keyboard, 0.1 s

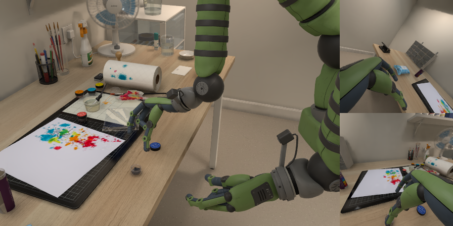R -84 535 790, -48 84 -24, -61 -12 78, 46, tips 15 -2 145, 15 83 144, 7 33 80. L 70 491 540, -69 44 58, 63 -4 78, 36, tips 16 -5 146, 15 -77 144, 6 -34 79. Camera 646, 0 50 87, 100 -1 0

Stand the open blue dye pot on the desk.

R> r17 w10 k1 e1 j3 x1 L> x1
